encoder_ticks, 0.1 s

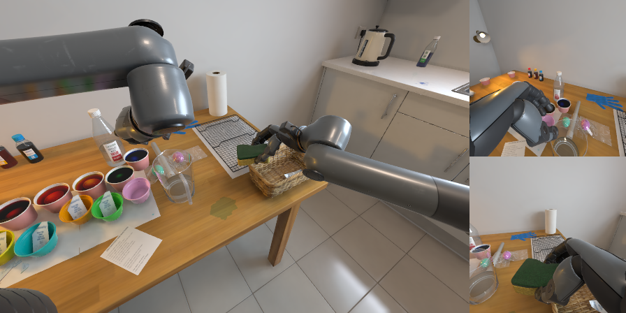R joints 70 53 -69 111 56 -38 82, 598 69 187, -8 61 -79, 96 25 10, 41, tips 16 14 124, 26 72 125, 6 71 125, -13 41 66. L joints 102 95 -76 131 -112 113 -29, 461 298 300, 57 11 -81, 7 -99 -8, 31, tips 17 -23 123, 26 -70 125, 6 -70 124, -13 -41 67. Torso joints 543. Camera 133 21 548, 75 19 -64, 25 -97 0
2839,2654,1267,3315,2680,1621,2982,41,16,14,124,26,72,125,6,71,125,-13,41,66,3209,3125,1184,3540,776,3339,1718,31,17,-23,123,26,-70,125,6,-70,124,-13,-41,67,543

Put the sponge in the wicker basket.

2898,2666,1249,3223,2980,1672,2665,26,17,21,123,26,67,125,6,67,124,-13,41,65,3209,3125,1184,3540,776,3339,1717,31,17,-23,123,26,-71,124,6,-71,124,-13,-40,66,543
